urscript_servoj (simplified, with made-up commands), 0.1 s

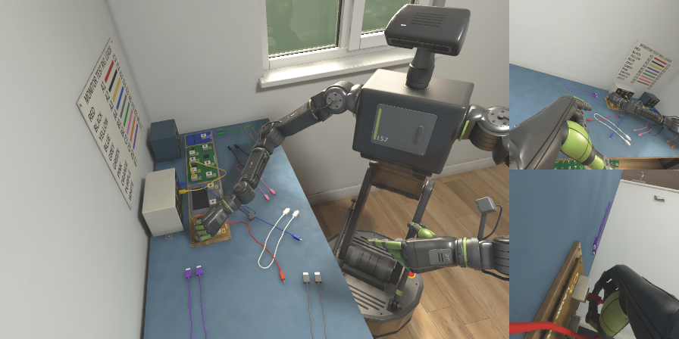R joints 13 52 -26 88 -18 -37 9, 559 -515 38, 42 -79 -45, 90 44 6, 1, tips 17 35 107, 19 57 109, 6 45 62, -10 43 56, -22 42 50. L joints 67 53 -60 100 126 -55 18, 448 81 288, -49 -71 -50, -82 57 0, 72, tips 15 12 123, 15 -106 124, 6 -43 75, -10 -40 66, -22 -39 60. Torso joints 425. Base. Camera 976 112 898, -60 -47 -65, -56 83 -9
right: servoj([0.2205, 0.9130, -0.4467, 1.5351, -0.3092, -0.6432, 0.1644])
right: rq_move(252)
right: set_thumb([0.017, 0.035, 0.107])
right: set_index([0.019, 0.057, 0.109])
right: set_middle([0.006, 0.045, 0.062])
right: set_ring([-0.010, 0.043, 0.056])
right: set_little([-0.022, 0.042, 0.050])
left: servoj([1.1664, 0.9249, -1.0470, 1.7391, 2.2062, -0.9542, 0.3134])
left: rq_move(64)
left: set_thumb([0.015, 0.012, 0.123])
left: set_index([0.015, -0.106, 0.124])
left: set_middle([0.006, -0.043, 0.075])
left: set_ring([-0.010, -0.040, 0.066])
left: set_little([-0.022, -0.039, 0.060])
set_torso([0.425])
set_base([0.000, 0.000, 0.0000])

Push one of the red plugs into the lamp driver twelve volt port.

right: servoj([0.2196, 0.9133, -0.4447, 1.5367, -0.3106, -0.6434, 0.1650])
right: rq_move(255)
right: set_thumb([0.020, 0.048, 0.100])
right: set_index([0.021, 0.044, 0.100])
right: set_middle([0.006, 0.044, 0.063])
right: set_ring([-0.010, 0.043, 0.055])
right: set_little([-0.021, 0.042, 0.051])
left: servoj([1.1657, 0.9259, -1.0468, 1.7401, 2.2064, -0.9536, 0.3127])
left: set_ring([-0.010, -0.040, 0.067])
left: set_little([-0.021, -0.040, 0.060])
set_base([0.000, 0.000, -0.0001])
